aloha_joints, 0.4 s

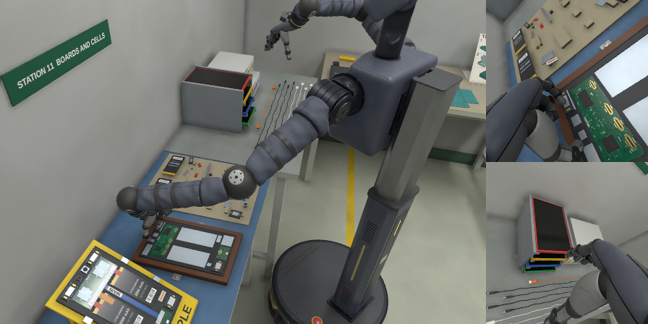R joints 109 27 -85 110 -106 93 -98, 502 -42 429, 0 0 -100, 100 0 0, 96, tips 15 -12 123, 21 106 124, 4 106 125, -13 107 122, -28 104 102. L joints 7 59 8 42 87 -84 -106, 343 656 35, -6 11 -99, -55 82 13, 41, tips 15 -7 120, 15 -83 118, 6 -43 74, -10 -40 66, -22 -39 59. Torso joints 739. Base. Camera -428 1019 957, 57 -55 -61, -67 -74 5
[0.124, 1.033, 0.135, 0.733, 1.527, -1.467, -1.845, 0.43, 0.015, -0.007, 0.120, 0.015, -0.083, 0.118, 0.006, -0.043, 0.074, -0.010, -0.040, 0.066, -0.022, -0.039, 0.059, 1.901, 0.471, -1.478, 1.926, -1.853, 1.618, -1.707, 1.00, 0.015, -0.012, 0.123, 0.021, 0.106, 0.124, 0.004, 0.106, 0.125, -0.013, 0.107, 0.122, -0.028, 0.104, 0.102, 0.739, 0.000, 0.000, 0.000]

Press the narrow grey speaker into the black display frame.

[0.190, 1.009, 0.087, 0.651, 1.487, -1.451, -1.886, 0.46, 0.015, -0.007, 0.120, 0.015, -0.090, 0.122, 0.006, -0.044, 0.074, -0.010, -0.040, 0.065, -0.021, -0.039, 0.059, 1.900, 0.472, -1.479, 1.926, -1.853, 1.618, -1.707, 1.00, 0.015, -0.012, 0.123, 0.021, 0.106, 0.124, 0.004, 0.106, 0.125, -0.013, 0.107, 0.122, -0.028, 0.104, 0.102, 0.738, 0.000, 0.000, 0.000]
